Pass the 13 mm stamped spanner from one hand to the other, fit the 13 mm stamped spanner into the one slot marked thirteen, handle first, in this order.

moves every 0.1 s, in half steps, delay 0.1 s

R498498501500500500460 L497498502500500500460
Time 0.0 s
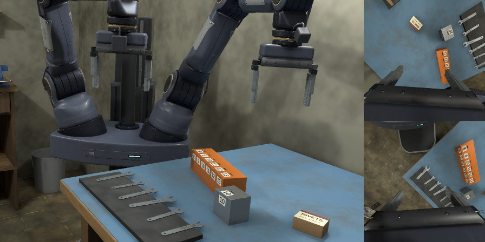C514 R466537473500600500600500497110e409478526 L559538463500600500400500503110e538477539

R502504496500506500460 L493490507497498502460
R507512489500514500460 L485480517492494505460
R512518478500522500460 L475466528488488510500
R517524471500530500460 L466456533485486514460
R520530464500534500460 L463452535482484516460
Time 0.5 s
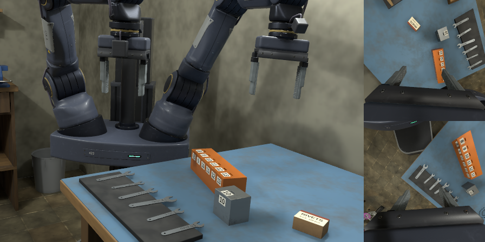C514 R469540469500600500599500484070e412479524 L555533467495600493400494497086e537475545

R520530464499534498464 L463454535482484516460
R521532466497534499500 L463454535482484516466
R520534464498534501500 L460452534482484516500
R522534463500534500500 L460454534482484516500
R520534464499534498500 L461456532483484515500
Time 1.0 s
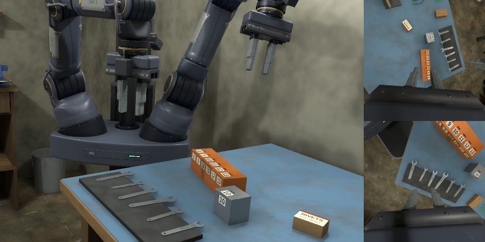C514 R474548459499600500590501456034e421486517 L546522475484596476403480485030e534470564

R520536464499534498500 L461456529483484515500
R520538464499534498500 L461458529482484516500
R520542464500534500500 L460460527481484514500
R520544464498534501500 L458464524482484513500
R522554463498536501500 L456466520482484516500
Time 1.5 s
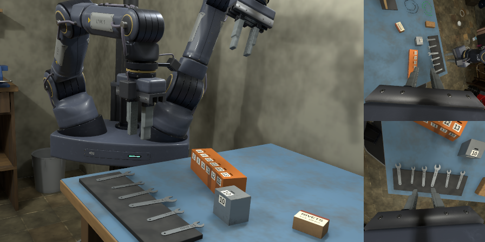C514 R481560448500600501569501427034e431497509 L535510483476586455411462475030e530471583

R521560466499534498500 L457472518482486516500
R517564471499528498500 L458478512483486515500
R512556478497520499500 L465488505488488510500
R506544487497512499500 L472494501491492508500
R501530494499506498500 L480498498494496506500
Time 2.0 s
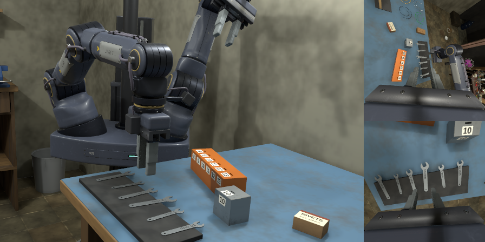C514 R486575440500600500549500413034e439512503 L525505486472576441420448471030e527473596

R500518500500502500500 L487500499495498503500
L493502500
R499500503
L497498502
hold
hold
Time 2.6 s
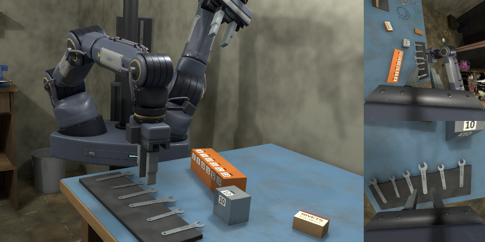C514 R486580439500600500547500411034e440514502 L522505485471573438422445471030e526474598

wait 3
R497498502 L496496505
R495496503
hold
hold
R499502503
R499516503
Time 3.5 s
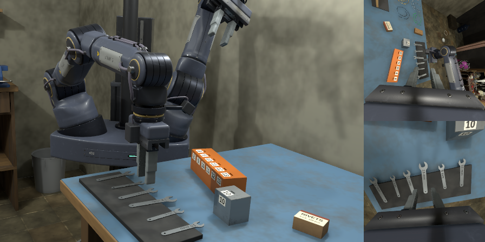C514 R486580439500600500547500412034e439513502 L522505485471573438422445471030e526474598

R498530501
R498544501
R498548501
R498542501
R497530502
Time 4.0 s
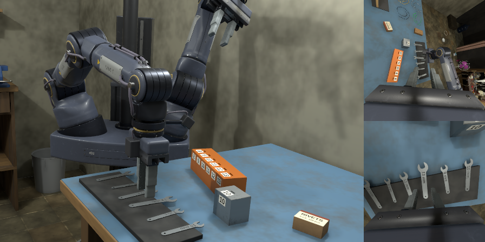C514 R486589439500600500547500412034e440516501 L522505485471573438422445471030e526474598

R497518502 L497498502
R498510501
hold
R499500503
hold
hold
R499500503500500500466
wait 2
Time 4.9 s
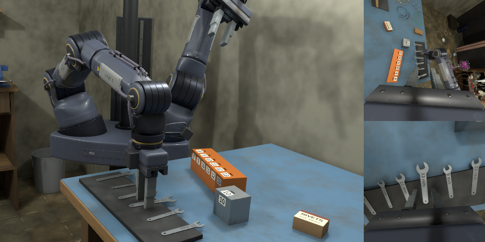C514 R486594439500600500546500411034e440517500 L522505485471573438422445471030e526474598

hold
hold
hold
hold
hold
R500474504501500497500 L496500500500498500500
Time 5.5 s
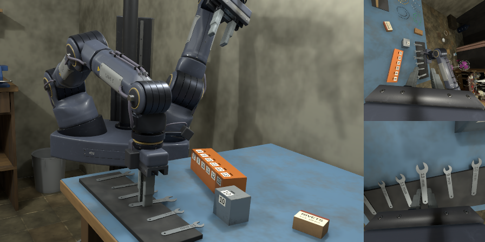C514 R486594439500600500547500412014e440518500 L522505485471573438422445471030e526474598

R506446510502500492500 L494502499498498501500
R516416521505502482500 L493502500
R522404531511504476500 L492502498498498501500
R528400537514504470500 L491504496498498501500
R531406542516504466500 L492506495498498501500
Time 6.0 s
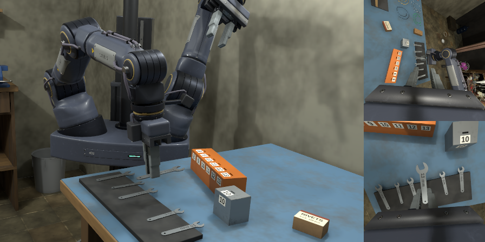C514 R490576444513599505545499411014e436510503 L521506484472572437423444470030e526474598

R533410545516504466500 L492506495
R532414544516504466500 L492504495498500501500
R529420543516502466500e454476503 L493506497
R529422543515502464500 L493506497
R531424542515504467500 L492506495
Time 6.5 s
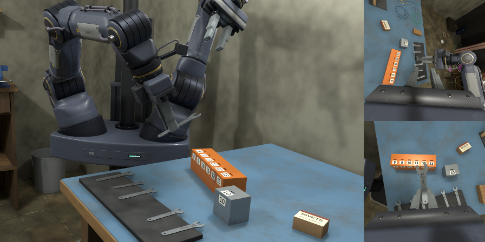C514 R499553455544588519542499409014e425500505 L520508482471571436424443470030e526474597

R532424544516504466500 L494506494498498501500
R529426543516504466500 L495504496
R527426542516504466500 L495504496
R523438537512504471500 L495504496
R518452529510502478500 L496504498
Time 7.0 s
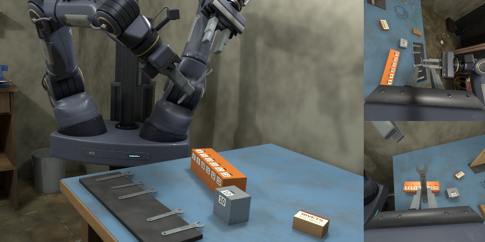C514 R507533466569567528538500407014e414494507 L519510480472571435424442470030e527473596

R513466520507500484500 L496502500
R508478514504500488500
R503488508 L498500501
hold
hold
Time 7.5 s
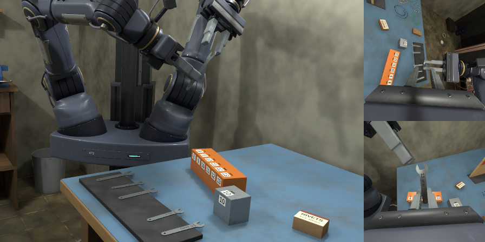C514 R510527470576558530537500407014e410492508 L518511480472571435424442470030e527473596

hold
L492516486
L485532469
L482540464
L484536467498500501500
L488526477
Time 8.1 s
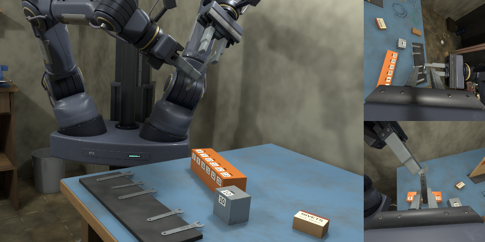C514 R510527470576558530537500407014e410492508 L516517474471571436424442470030e528472590

L492516486
L494508494
L496502500
hold
hold
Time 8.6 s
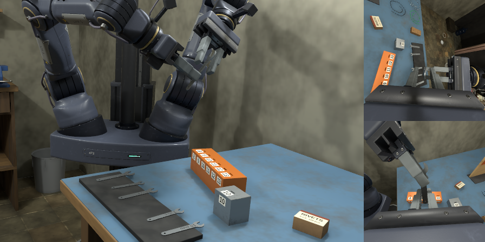C514 R510527470576558530537500407014e410492508 L514521470471570435425442470030e529471586

L499498503500500500470
hold
hold
hold
hold
hold
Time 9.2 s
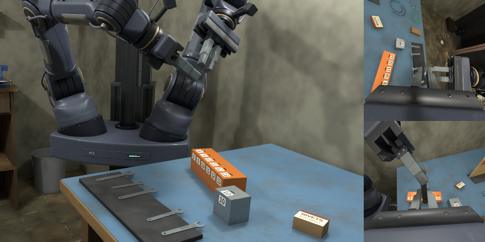C514 R510527470576558530537500407014e410492508 L514521470471570435425441470004e529471586

hold
hold
R499498503500502500516
hold
hold
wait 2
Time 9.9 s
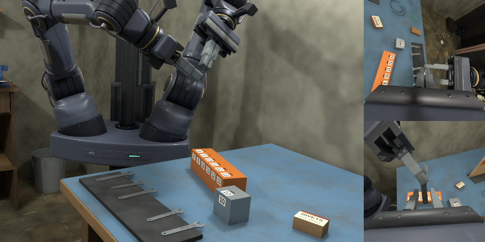C514 R510527470576558530536500407030e410492508 L514521470471570435425441470001e529471586

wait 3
R485488498 L507514496502500492500
R469478491 L517530489505502482500
R454466484 L526546486508502476500
R449462482 L532556483511502472500
R454466486 L534562483511504469500
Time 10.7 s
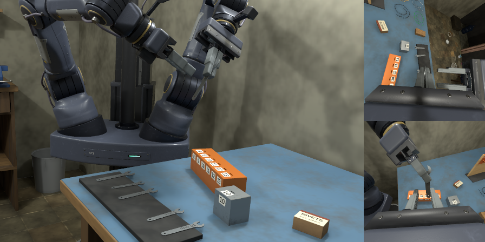C514 R506524468576558529536500407030e408491509 L517526468477574437420449469001e530470582

R462472488 L536562482511504469500
R475478494 L536562482511504469500
R483486496 L536562482511504469500
R490494499 L536566482509502469500
L534568483510502470500
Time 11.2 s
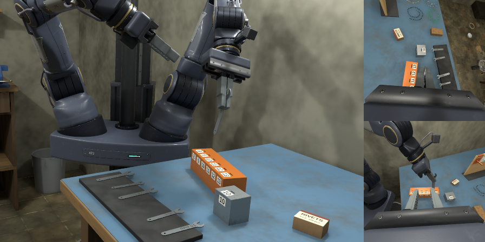C514 R496516465576558529536500407030e405490510 L528545462499585448407480469001e533470568

L528564487508502476500
R499498503 L518552491505502482500
L508536497
L503524501501500497500
L501512502501500497500
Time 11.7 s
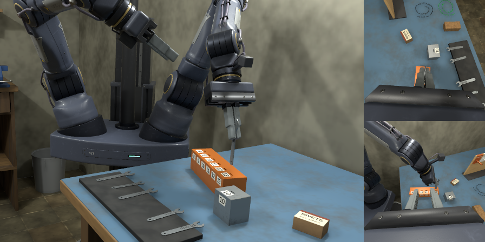C514 R496516464576558530536500407030e404490510 L534560459514587453405499470001e536472555

hold
L498500501500500500500
hold
L499498503
hold
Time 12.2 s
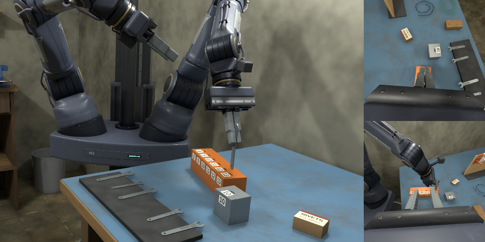C514 R496516464576558530536500407030e404490510 L535562459515587453405500470001e536472554

hold
hold
L498506501
L498512501
L498512501
L498510501
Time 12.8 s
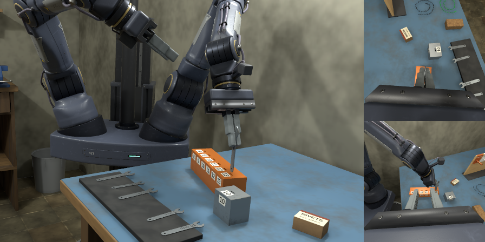C514 R496516464576558530536500407030e404490510 L535564459515587453405500470001e536472553

L498508501
L498508501
hold
hold
hold
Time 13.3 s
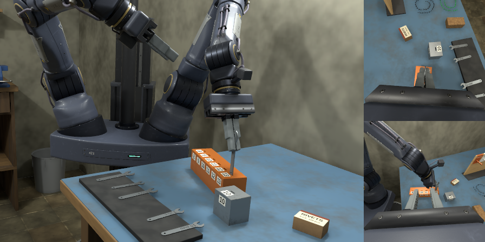C514 R496516464576558530536500407030e404490510 L535567458515587453405500470001e537473551

L499512503
L499526503
L499534503
L497534502
L497530502
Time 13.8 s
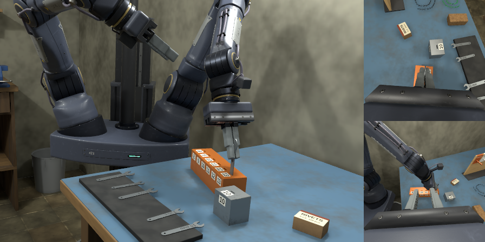C514 R496516464576558530536500407030e404490510 L535573459515587453405500470001e537474548

L499524503
L499518503
L499512503
L498506501
hold
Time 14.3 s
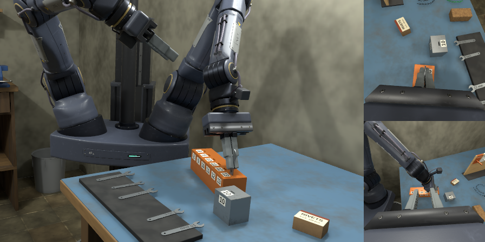C514 R496516465576558530536500407030e404490510 L535578459515587453405500470001e537475544

hold
L498504501500500500524
hold
hold
hold
hold
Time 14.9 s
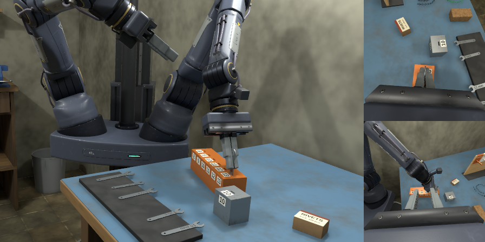C514 R496516465576558530536500407030e404490510 L535578459515587453405500470001e537475544

hold
hold
hold
hold
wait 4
L497474514
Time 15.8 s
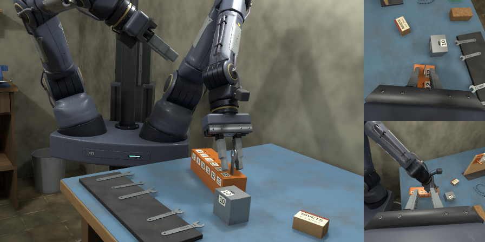C514 R496516464576558530536500407030e404490510 L535579458515587453405500470025e537475544

L493448523
L490422530
L489412528
L492416521
L494432513
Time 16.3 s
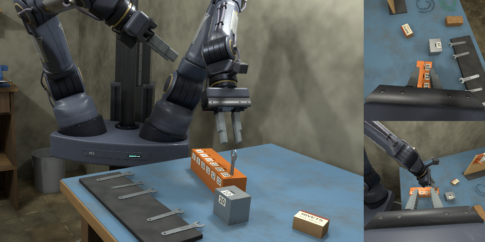C514 R496516465576558530536500407030e404490510 L533561464515587453405500469025e535471557

L495452508
L497466507
L498484504
hold
hold
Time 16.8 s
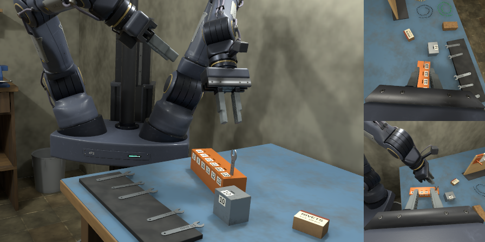C514 R496516465576558530536500407030e404490510 L532552466515587453405500470025e534470565

hold
hold
hold
hold
hold
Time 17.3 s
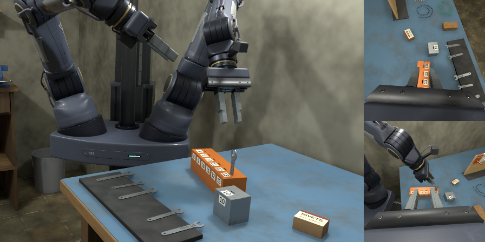C514 R496516465576558530536500407030e404490510 L532552466515587453405500470025e534470565

L499498503
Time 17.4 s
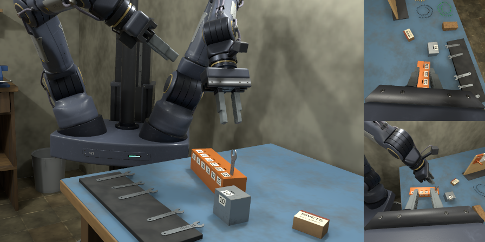C514 R496516465576558530536500407030e404490510 L532552466515587453405500470025e534470565

done
